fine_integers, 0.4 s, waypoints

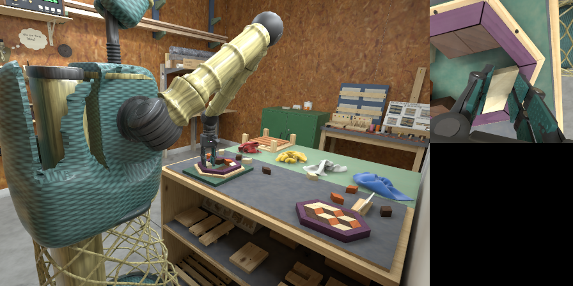R 506 -1 79, 0 -1 -100, -89 45 -1, 34. Base. Camera -304 -841 508, 69 68 -27, 71 -70 4
50627,-125,7859,16428,-26689,189,3365,0,0,0

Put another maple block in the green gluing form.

50438,123,7662,16318,-26767,190,2776,2,1,1
